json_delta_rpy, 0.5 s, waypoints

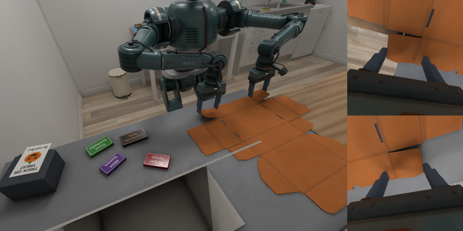R 407 -135 38, -1 -8 -100, 0 -100 8, 78. L 407 151 38, 0 8 -100, 0 -100 -8, 79. Base. Camera 903 -503 489, -72 30 -63, 42 91 -5

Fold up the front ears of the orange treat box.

{"right": {"position": {"x": 0.0, "y": 23.1, "z": 11.4}, "rotation": {"roll": -11.2, "pitch": 0.0, "yaw": 0.4}, "grip": 0.69}, "left": {"position": {"x": -0.9, "y": -24.1, "z": 11.2}, "rotation": {"roll": 11.3, "pitch": 0.3, "yaw": -0.4}, "grip": 0.69}, "base": {"forward": 0.1, "left": 0.2, "turn_left": 0.0}}
